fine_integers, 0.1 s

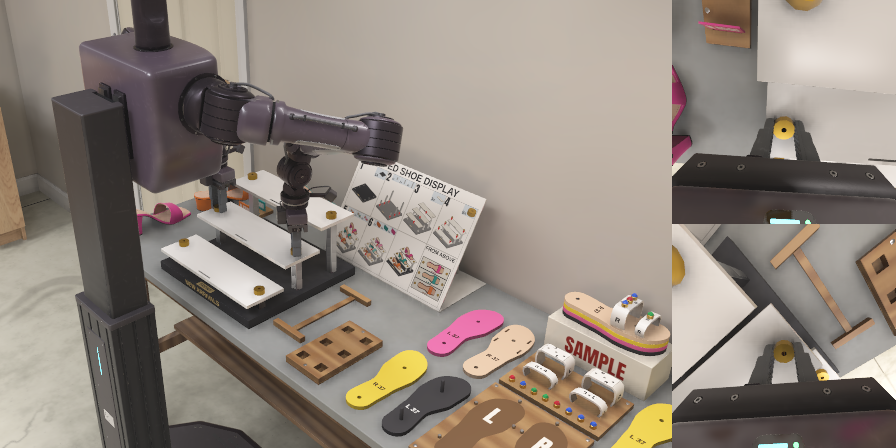R 320 -126 141, 0 -1 -100, -56 -83 1, 25. L 315 194 139, 0 -1 -100, 2 -100 1, 25. Base. Camera -744 -1402 1106, 60 64 -48, 73 -68 1
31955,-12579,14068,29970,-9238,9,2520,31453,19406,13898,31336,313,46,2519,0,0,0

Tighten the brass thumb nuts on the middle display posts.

31847,-12519,14015,26909,-16093,-23,1424,31417,19406,13947,30540,-7291,76,1421,-4,3,2
